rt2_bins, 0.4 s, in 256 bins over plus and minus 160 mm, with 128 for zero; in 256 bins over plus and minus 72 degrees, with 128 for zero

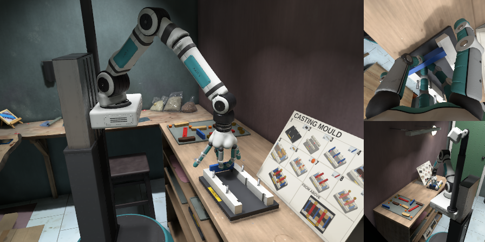R 501 -308 73, -1 3 -100, 27 -96 -4, 9, tips 0 -13 147, 90 -29 145, 7 10 146, -7 10 147, -99 -32 140. Base. Camera 294 -1234 584, 6 94 -33, 100 -7 -3

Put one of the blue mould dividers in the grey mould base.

0 128 127 114 128 128 128 255 128 128 128 128 128 128 128 128 128 128 128 128 128 128 128 128 128 128
